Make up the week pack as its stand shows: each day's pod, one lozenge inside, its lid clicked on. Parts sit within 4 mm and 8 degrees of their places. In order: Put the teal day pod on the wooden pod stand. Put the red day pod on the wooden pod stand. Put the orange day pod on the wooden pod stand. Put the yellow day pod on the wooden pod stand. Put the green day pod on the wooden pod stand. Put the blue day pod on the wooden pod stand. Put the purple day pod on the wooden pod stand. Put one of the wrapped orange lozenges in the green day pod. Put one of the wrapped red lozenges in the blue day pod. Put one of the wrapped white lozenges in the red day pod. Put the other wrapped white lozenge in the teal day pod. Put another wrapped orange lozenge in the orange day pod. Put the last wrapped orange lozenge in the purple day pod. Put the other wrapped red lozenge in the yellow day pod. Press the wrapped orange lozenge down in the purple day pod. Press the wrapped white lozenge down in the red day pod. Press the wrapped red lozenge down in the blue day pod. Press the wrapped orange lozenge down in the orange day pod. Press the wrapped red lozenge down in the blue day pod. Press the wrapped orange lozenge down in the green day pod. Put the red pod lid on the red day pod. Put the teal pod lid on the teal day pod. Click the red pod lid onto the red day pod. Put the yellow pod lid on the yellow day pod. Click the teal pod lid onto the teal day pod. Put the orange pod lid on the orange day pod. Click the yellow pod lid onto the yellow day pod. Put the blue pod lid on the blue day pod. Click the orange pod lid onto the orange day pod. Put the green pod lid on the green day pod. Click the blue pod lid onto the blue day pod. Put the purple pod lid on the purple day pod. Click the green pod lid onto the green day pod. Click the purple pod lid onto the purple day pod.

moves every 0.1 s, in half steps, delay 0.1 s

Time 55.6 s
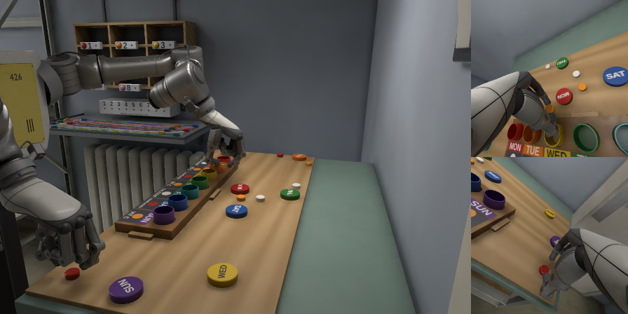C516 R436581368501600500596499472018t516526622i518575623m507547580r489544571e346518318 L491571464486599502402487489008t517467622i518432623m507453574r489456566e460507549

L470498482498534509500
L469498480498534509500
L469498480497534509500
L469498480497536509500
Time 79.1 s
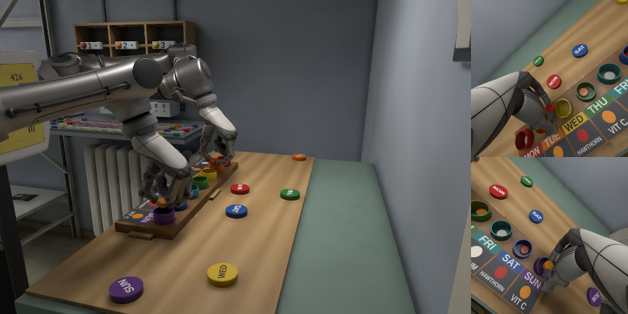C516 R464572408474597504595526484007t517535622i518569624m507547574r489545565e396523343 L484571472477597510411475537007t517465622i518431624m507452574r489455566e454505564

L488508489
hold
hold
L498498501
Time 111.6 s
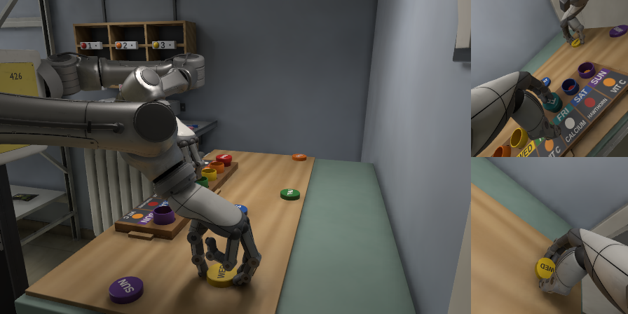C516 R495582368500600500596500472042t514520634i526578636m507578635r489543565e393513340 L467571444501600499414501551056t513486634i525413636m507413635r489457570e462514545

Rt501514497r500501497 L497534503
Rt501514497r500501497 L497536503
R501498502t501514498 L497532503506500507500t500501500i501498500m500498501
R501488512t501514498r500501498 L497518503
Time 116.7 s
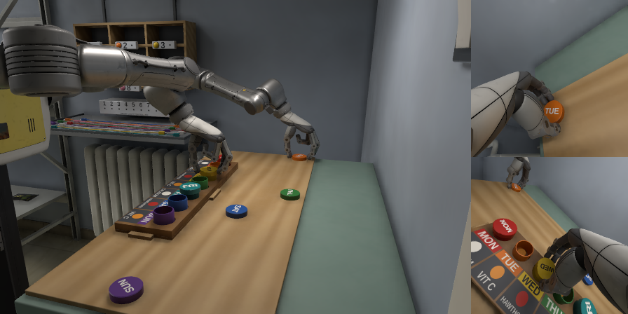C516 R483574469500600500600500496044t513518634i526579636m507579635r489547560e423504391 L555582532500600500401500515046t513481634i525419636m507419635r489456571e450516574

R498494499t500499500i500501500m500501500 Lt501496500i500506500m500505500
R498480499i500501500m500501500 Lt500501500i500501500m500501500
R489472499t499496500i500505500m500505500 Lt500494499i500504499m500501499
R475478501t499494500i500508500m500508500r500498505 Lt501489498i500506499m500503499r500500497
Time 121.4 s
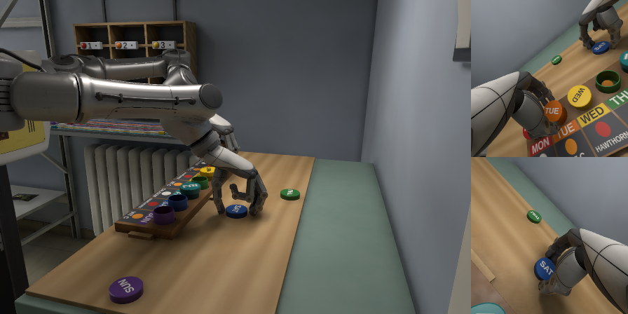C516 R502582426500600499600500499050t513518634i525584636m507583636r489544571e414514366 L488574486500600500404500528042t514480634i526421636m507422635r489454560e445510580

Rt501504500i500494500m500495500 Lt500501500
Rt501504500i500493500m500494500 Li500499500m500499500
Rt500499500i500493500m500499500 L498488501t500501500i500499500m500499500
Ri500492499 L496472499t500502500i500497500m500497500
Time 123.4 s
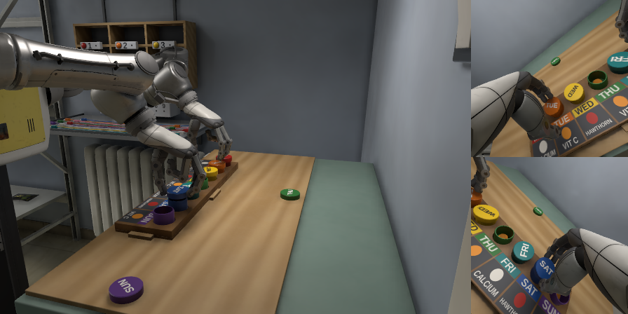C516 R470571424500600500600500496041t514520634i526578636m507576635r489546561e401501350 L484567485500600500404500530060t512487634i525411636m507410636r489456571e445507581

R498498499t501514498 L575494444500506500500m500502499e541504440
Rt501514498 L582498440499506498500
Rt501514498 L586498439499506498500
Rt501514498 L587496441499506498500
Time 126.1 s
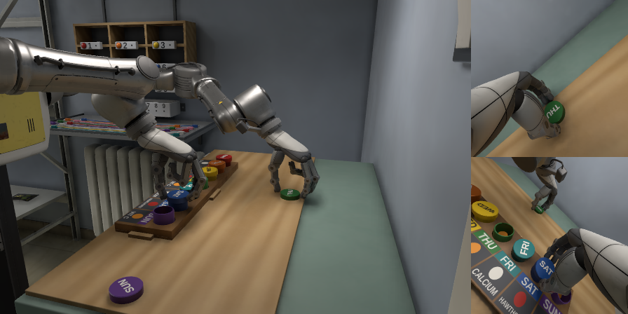C516 R470573423500600500600500496042t513519634i526578636m507577635r489547560e402503350 L535582451500600500409500541050t513482634i525416636m507417635r489456571e463521537

L496500501i500505500m500505500
R498498501t500499500i500501500m500501500 Lt501496500i500506500m500505500
R498486501t500499500i500501500m500501500 Lt500501500i500506500m500502500
R496474499t500497500i500503500m500503500 Lt500495499i500503499
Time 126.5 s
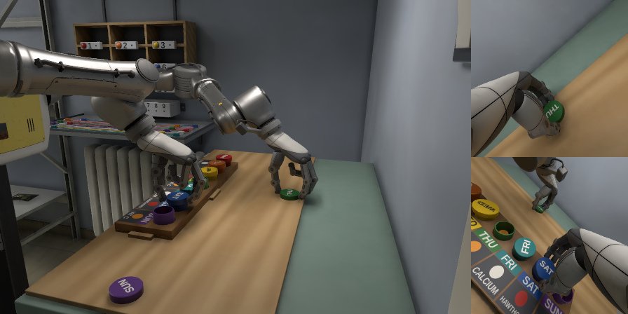C516 R470573423500600500600500496045t513518635i526580636m507578635r489547560e402502350 L535582451500600499409500541044t513481634i526420636m507421636r489456571e463521537

R482476501t499495500i500507500m500508500r500498503 Lt501489499i500504499m500503499r500500497
R466486504i499508499m500508500r500497507 Lt501484497i499505498m500505498
R456494507t500498499i499505499r500497507 Lt501486498r500500497
R456498507t500501500r500499507 L496498499t501485498i499507499m499506499r500500497
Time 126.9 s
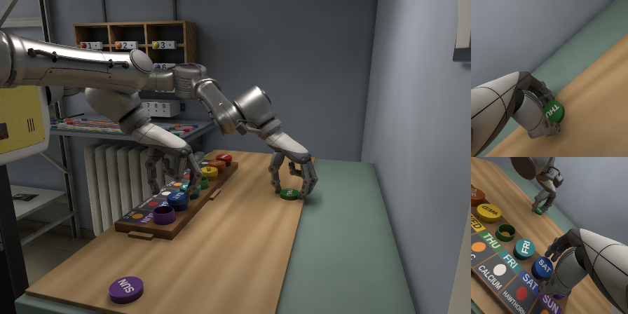C516 R465570424500600500600500496057t512513635i526587636m507586635r489544565e400500348 L535582451500600500409500541042t514480634i526421635m507422635r489456568e463521537

R471510502t500501500 L484484501t501486498r500500497
R490520501t500501500r500500503 L467468501t501487498i499508499m500507498r500500497
R496526501 L441454505t501487498r500499497e498470528
R494534500 L416448506t501487498r500499497e493460540
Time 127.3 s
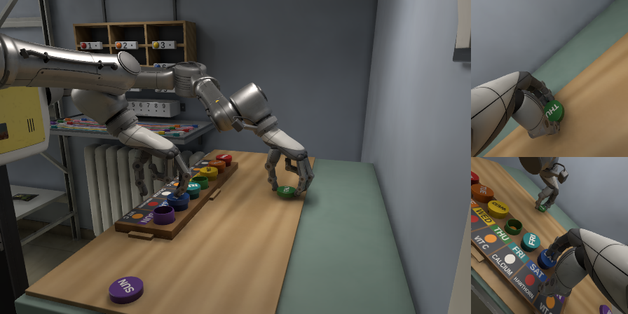C516 R461571424501600500600499496056t513514634i525587635m506586634r489544570e399500348 L530578451500600499409501541041t514479634i526421635m507422635r489456565e463517542

R494534500r500500501 L402450508t501487498r500499497e491470540
Rt500499500i501501501m501503502 L398460507t501486498r500499497e490474536
R498518499i501501501m501503502 L398480507501498504500t501486498
R497500497 L396496508t501486498r500499499
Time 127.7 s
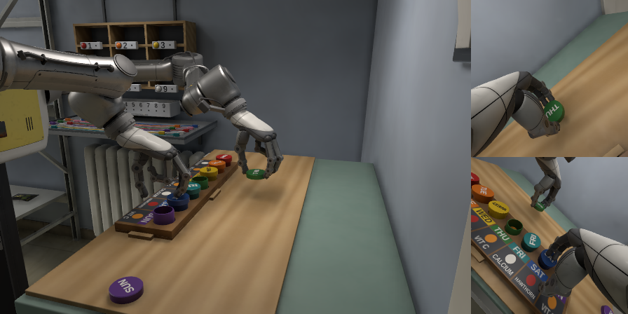C516 R461572424504600500600496496057t513514634i525587635m506586634r489544571e399501347 L508568452501600499409502541042t514480634i526421635m507422635r489455561e460512551

R499482488498502509500m501503502 L396498508t501486498
R497468476i500501501 L396496508502500501500t501486498
R495472449501506502500m500501500 L406496507t501486498
R494486423501508502500i499499500m499499499 L426500505t501486498e500500500
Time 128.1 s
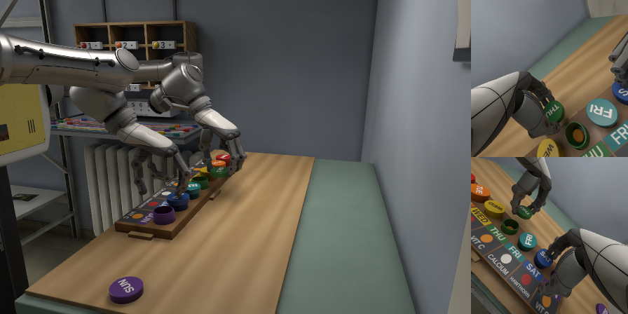C516 R461567420501600500600499495060t513514634i526589636m508590636r489544571e395498344 L487568454501600500408501540042t514480634i526421635m507422635r489454560e459512555

R495498406501510502500 L456510500501500502500t501486498e501502496
R499500398500512500500i500499499 L481514499t501486498
R499500396500512500500 L494512500t501486498
R499498396500510500500 Lt501486498
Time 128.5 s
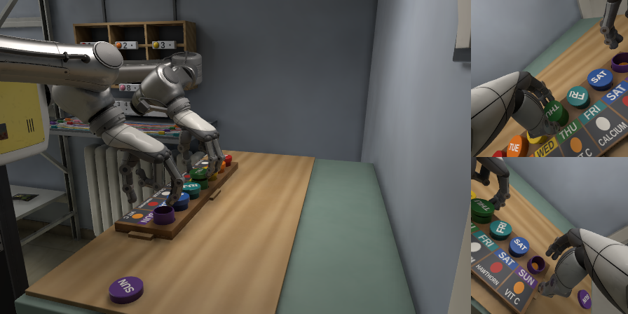C516 R460567400500600500599500486059t513514634i525588635m507589635r489544571e381498333 L479571454500600500408501540042t514480634i526421635m507422635r489454560e459513555

R497498397498510501500 Lt501486498m500506499
R497500397498512501500 Lt501486498
R497504399500512500500 Lt501486498
R498512401500510500500 Lt500486497
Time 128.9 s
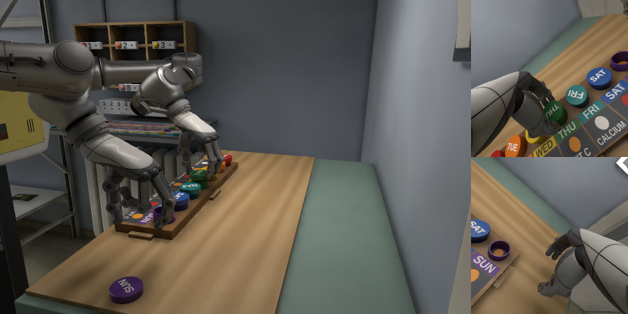C516 R460567376500600500598500478059t513514634i526588635m507589635r489544571e368499326 L478571454500600500408500540042t514480634i526421635m507422635r489454560e459513555

R498528415499510498500 Lt500486497
R498544436499508498500 Lt500486497
R499542463 Lt500486498
R500528485498502501500e506510500 Lt500486498
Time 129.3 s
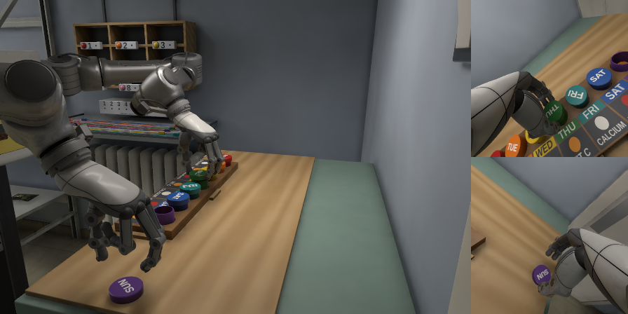C516 R460575359500600500596500472059t513514634i526588635m507589635r489544571e362503323 L479571454500600500408500540042t514480634i526421635m507422636r489454560e459513555

R498512499e509500503 Lt500486498
L497498503t500486498
Lt500486498
Lt500486498i499507499
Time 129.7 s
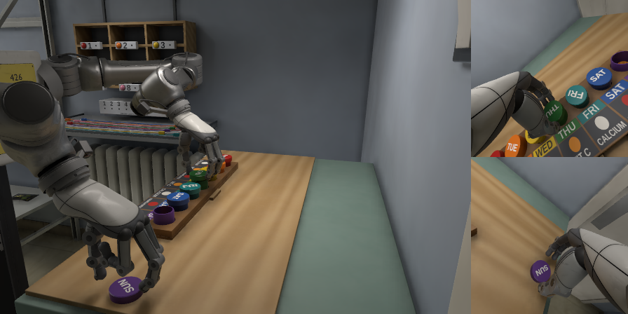C516 R460577358500600500596500472059t513514634i526588635m507589635r489544571e363502323 L478571454500600500408500540042t514480634i526421635m507422636r489454560e459513555

Lt500486498m500506498
Lt500486498
R501498504 L499500502t500486498
L501500502t500486497
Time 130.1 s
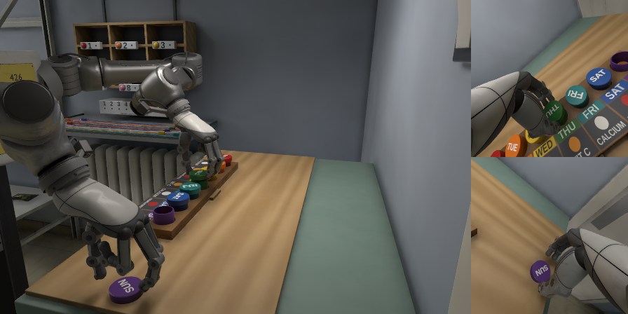C516 R460577358500600500596500472059t513514634i526588635m507589635r489544571e363503323 L478571454500600500408500540042t514480634i526421636m507422635r489454560e459513555

R499498504 Lt500486497
Lt500486497
Lt500486498
Lt500486498
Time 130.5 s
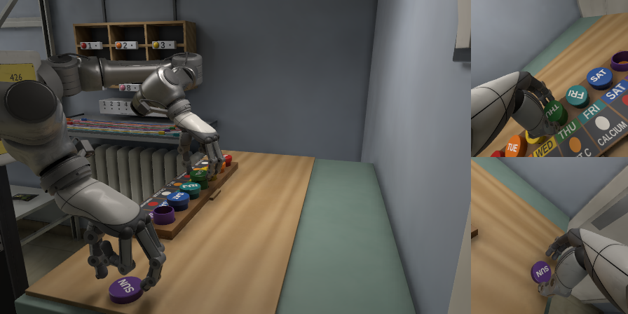C516 R460577359500600500596500472059t513514634i526588635m507589635r489544571e363503324 L479571454500600500408500540042t514480634i526421636m507422635r489454560e459513555

R498506501 Lt500486498
R498516501 L499500502t500486498
R498522501t501503500i500496500m500497500 L499506502t500486498
R498520501t501505500i500495500m500495500 L499512502t500486498
R499512502i500495500 L499512502t500493499i500504499m500503499
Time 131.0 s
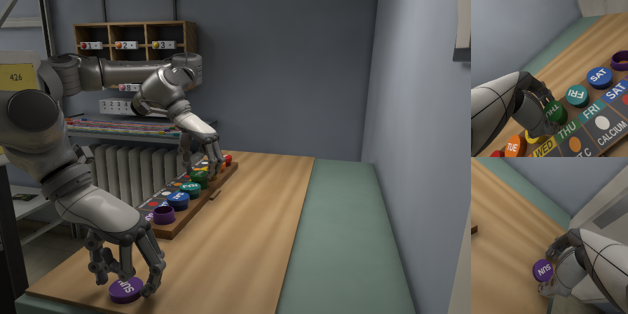C516 R460581359500600500596500472056t513515634i526586635m506587635r489544571e364505323 L479572455500600500408500540042t514480634i526421636m507422635r489454560e459514555

R499506502t501504500i500495500m500495500 L499508502t500500499i500501500m500501500
Rt501504500i500495500m500495500 Lt500501500i500499500m500499500
Ri500495500m500495500 L498500501
Rt501504500i500495500m500495500 L498492501t500500501i500498500m500498500
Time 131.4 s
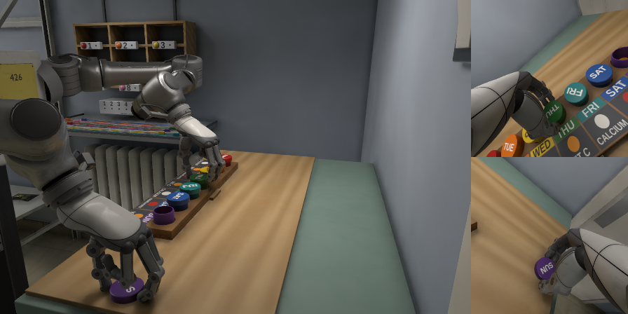C516 R460582359500600500596500472046t513519634i526580635m506581635r489544571e364505323 L479574455500600500408500540045t513482634i526420636m507421635r489454560e459515555

Rt500499500i500501500m500495500 L499478502t500501500
Ri500501500m500495500 L491474505t499504500i500495500m500495500
Rt500506499i499498499m500499499r500500499 L476482509t499505500i500493500m500493500r500502505
R498494509t501512498i499495499m500497498r500500497 L465490515t500503500r500501506
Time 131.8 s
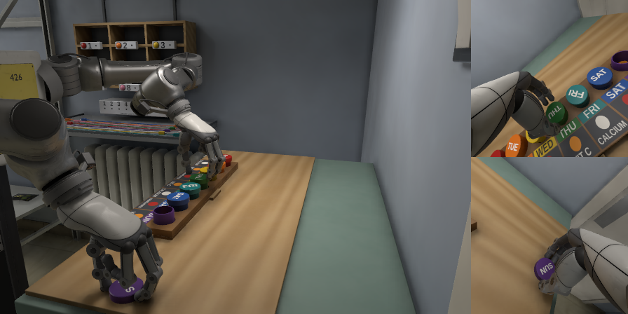C516 R461582359500600500596500472045t513517634i526580635m506577636r489544571e364505323 L477570455500600500408500540051t513484634i526417636m507417635r489454561e458513556

R497480520t501516497i499493499m500495498 L457496517i500497500r500501507
R501464539500498500500t501514498r500500497 L465504515r500501506
R506452563500494500500t501513498i499493499r500500497 L484516509
R508448583500494500500t500512498r500500497 L495524504r500501503e501512496
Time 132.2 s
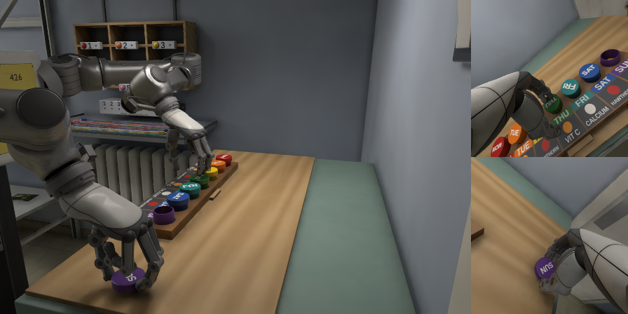C516 R461577365500600500596500473042t514521634i526579635m506578635r489544568e367502325 L470570458501600500408501540057t513486634i526413636m507413636r489456569e458514558

R509452593500494500500t500512498r500500497 L496530501
R509464595500494500500t500512498r500501497 L497534503i499500500
R512480597500492500500t500512498r500501497 L497534503m500499501
R512494597500492500500t500512498r500501497 L499526502i500499501m500498502
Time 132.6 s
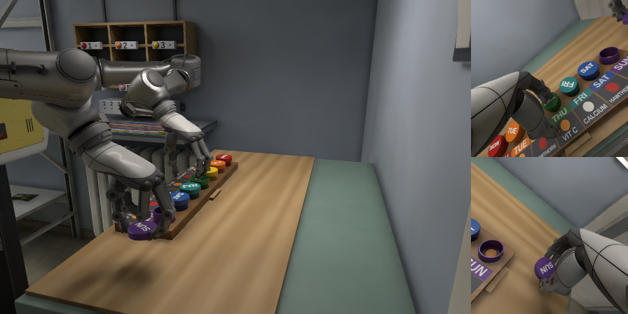C516 R462568385500600500597500478042t514521634i525579635m506578635r489544564e379500331 L470572458504600498408504540057t513486634i526413635m507413634r489457571e458515558

R511500595500492500500t500512498r500501497 L499514502i500499501
R510500583500494500500t500512498 L500488506m500497502
R507502567500496500500t500512498r500501499 L503456510
R500504544t500512498 L511424522i500499500
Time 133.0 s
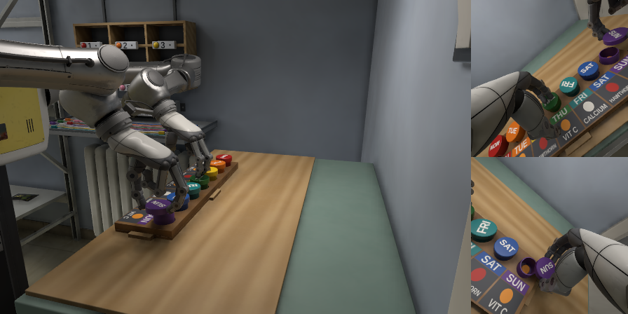C516 R465569404500600499598500483042t514521634i525579635m506578635r489546561e390500340 L470570459501600499408502540058t513486634i526412636m507411636r489457571e457512559

R496508522502498499500t500512498e516502512 L518408541m500500499e473430543
R494508508t500512498 L532418557501502502500i500500499e463440559
R496504501t500512498 L541442569i500501500m500501500e456458571
Rt500512498 L548466578500502500500m500501500
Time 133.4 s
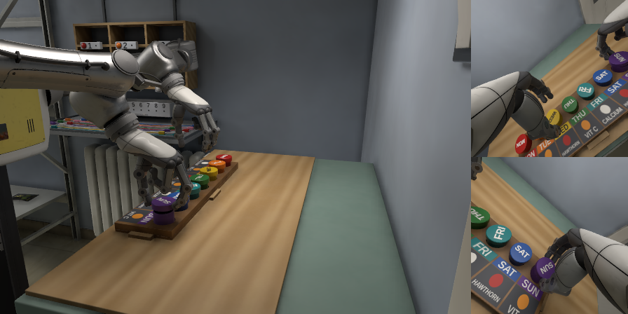C516 R465570408500600500599500484042t514521634i525579635m506578635r489546561e392500341 L476552468500600500409500541058t513486634i526412635m506411635r489457571e449499572

Rt500512499 L550486579500504500500
Rt500512499 L548496580
Rt500512498 L548498578502502499500
Rt500513498i500493499 L548498578
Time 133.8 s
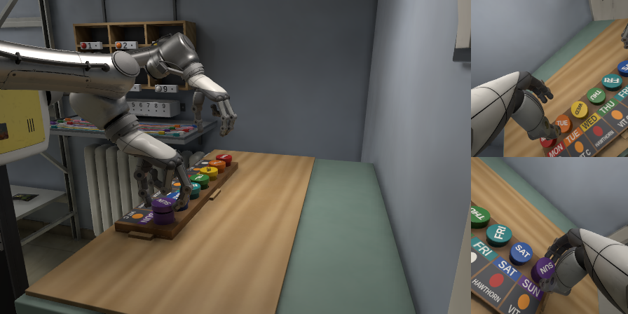C516 R465571408500600500599500484042t514520634i525579635m506578635r489546561e392500341 L487550486499600500410500543058t513486634i526412636m506412635r489457571e439497585

Rt500513498 L545498576499502498500
Rt500512498 L539498568499502498500
Rt500512498 L530498552
Rt500512498 L520500532
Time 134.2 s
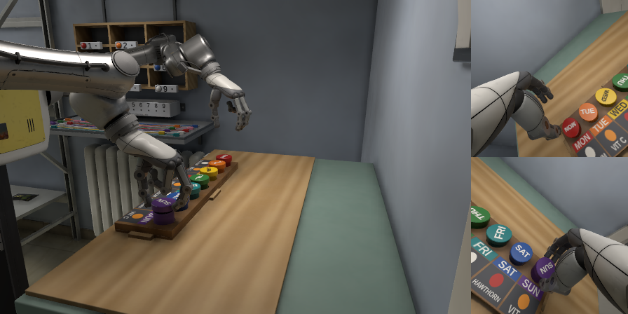C516 R465571409500600500599500484042t514520634i526579635m507578635r489546561e392500341 L497550502500600500410500544058t513486634i526412636m506412635r489457571e431496593

Rt500512498 L508500512
Rt500512498 L501500504
Rt500512498 Le505498494
Rt500512498
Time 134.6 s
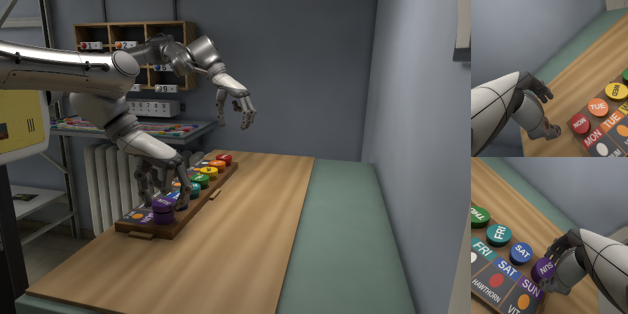C516 R465571408500600500599500484042t514520634i526579635m507578635r489546561e392500341 L499550505500600500410500544058t513486634i526412636m506412635r489457571e430496594

Rt500512498
Rt500512498
Rt500512498 L498498499500502500500
Rt500513498
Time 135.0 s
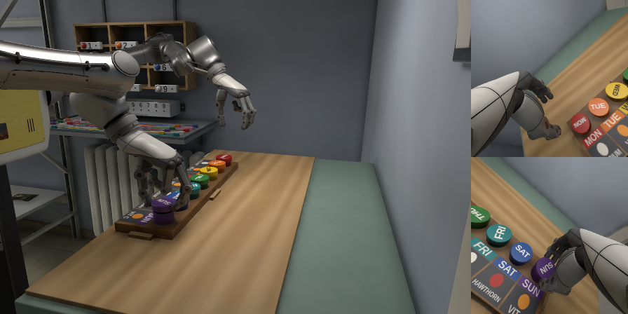C516 R465571408500600500599500484042t514520634i526579635m507578635r489546561e392500341 L499550505500600500411500545058t513486634i526412636m506412635r489457571e430496594

R497500497t500513498
Rt500512498
R497498497t500512498
Rt500512498
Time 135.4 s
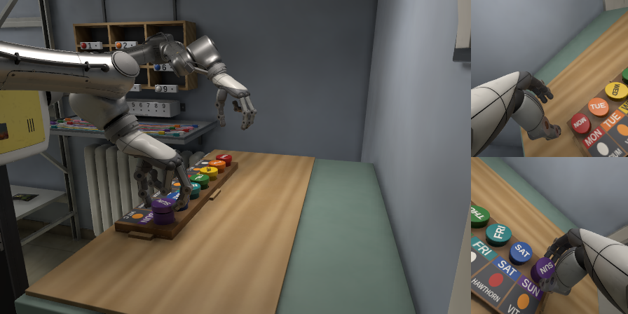C516 R465571408500600500599500484042t514520634i526579635m507578635r489546561e392500341 L499550505500600500411500545058t513486634i526412636m506412635r489457571e430496594

Rt500512498
Rt500513498
R498500499t500513498
R498504499t500512498
R498510499t500512498
R498512499t500509498i499495499m500496499
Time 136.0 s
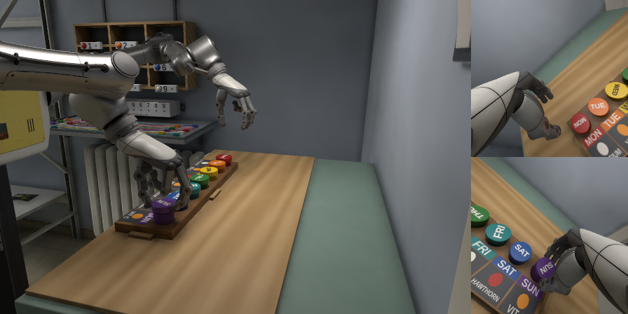C516 R465572408500600500599500484042t514520634i526579635m507578635r489546561e392501341 L499550505500600500411500545058t513486634i526412636m506412635r489457571e430496594

R498510499t500503500i500498500m500499500
R496508499t500499500i500501500m500501500
hold
R498498499i500501500m500501500
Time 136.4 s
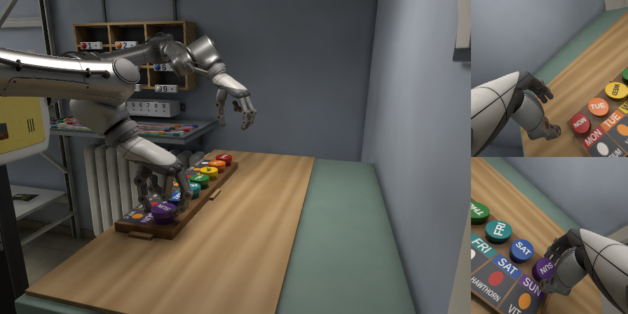C516 R465574408500600500599500484044t513519634i527580635m507579635r489546561e392502341 L499550505500600500411500545058t513486634i526412636m506412635r489457571e430496594

R498484499t500499500i500501500m500501500
R496472499t500497500i500503500m500503500
R482476503t499494500i500507500m500507500r500499503
R467486508t499496500i499506500r500499506 L496498499
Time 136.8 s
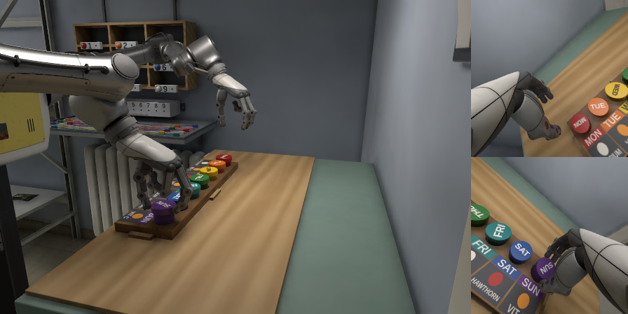C516 R464570408500600500599500484049t513517634i527582635m507581635r489546561e391500340 L499550505500600500411500545058t513486634i526412636m506412635r489457571e430496594

R459494508t500498500m500505500r500499506
R459500508r500499506
R472510504r500499505
R488520501r500499504
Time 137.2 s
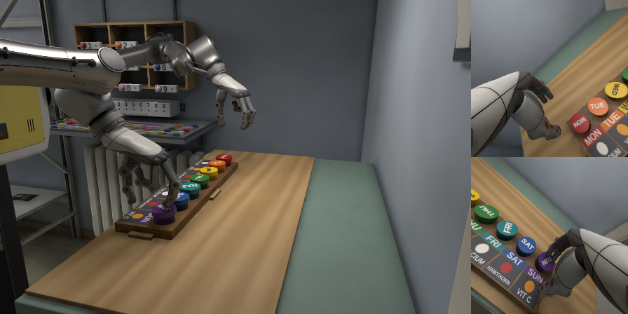C516 R457570410501600500599500484057t513514634i526587635m507587635r489544568e390499339 L499550505500600500411500545058t513486634i526412636m506412635r489457571e430496594

R496526499
R496534499
R496534499
R495532497500500506500t500498500i501503501m501503502
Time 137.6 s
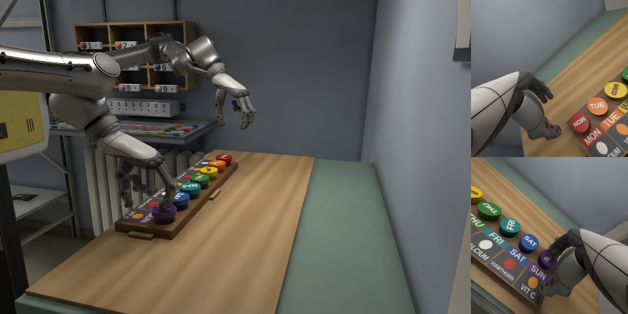C516 R456572410504600500599497484057t513514634i525587635m506587634r489544571e390501339 L499550505500600500411500545058t513486634i526412636m506412635r489457571e430496594

R495522497t499495500i501507501m501508502
R495506497t499494500i501510501m501510503
R498478494i501510501m501510502
R505446488500498508500t500498500i500509500m501510502
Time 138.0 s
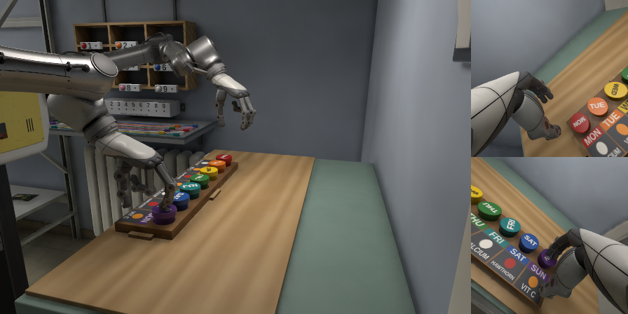C516 R456571410502600500599497483067t512509634i526593636m507592636r489544571e389499339 L499551505500600500411500545058t513486634i526412636m506412635r489457571e430496593

R510418478501494504500i499500500m500501500
R510410472501492502500i499497500m500497499
R507428475500494500500
R504450486500496500500i500498500m500497499
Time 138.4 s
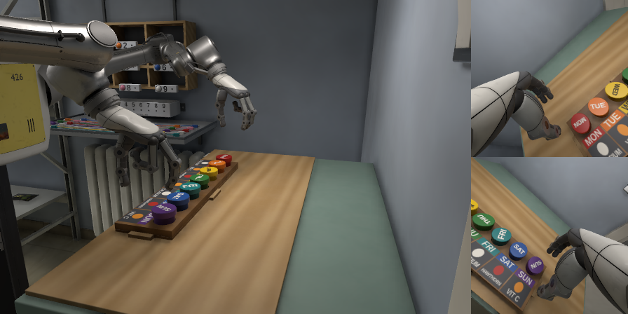C516 R458555405500600500599500488071t512508634i525595636m507595636r489544571e383491336 L499550505500600500411500545058t513486634i526412636m506412635r489457571e430496594

R503474495
R499494498
hold
hold
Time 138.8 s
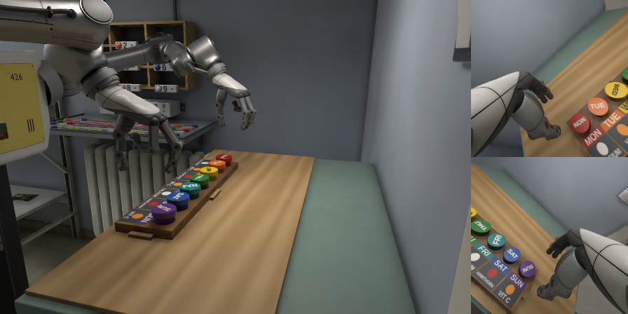C516 R459550404500600500599500489070t512508634i525594636m507594635r489544571e383490336 L499550505500600500411500545058t513486634i526412636m506412635r489457571e430496594

hold
hold
hold
hold
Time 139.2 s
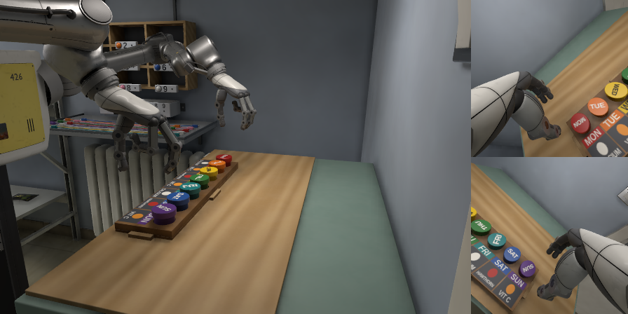C516 R459550404500600500599500489070t512508634i525594636m507594635r489544571e383490336 L499550505500600500411500545058t513486634i526412636m506412635r489457571e430496594

hold
hold
hold
hold
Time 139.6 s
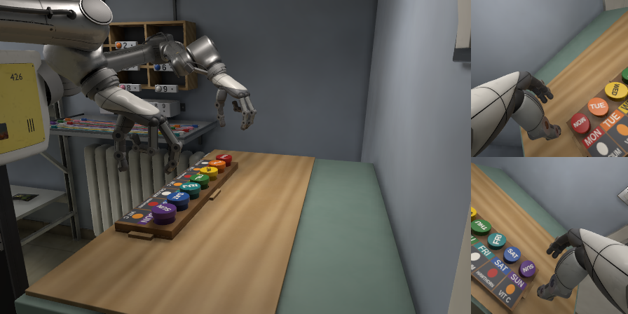C516 R459550404500600500599500489070t512508634i525594636m507594635r489544571e383490336 L499550505500600500411500545058t513486634i526412636m506412635r489457571e430496594

hold
hold
hold
hold
hold
hold
hold
hold
hold
hold
hold
hold
hold
hold
hold
hold
hold
hold
hold
hold
hold
hold
hold
hold
hold
hold
hold
hold
hold
hold
hold
hold
hold
hold
hold
hold
hold
hold
hold
hold
hold
hold
hold
R498498499
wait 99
done
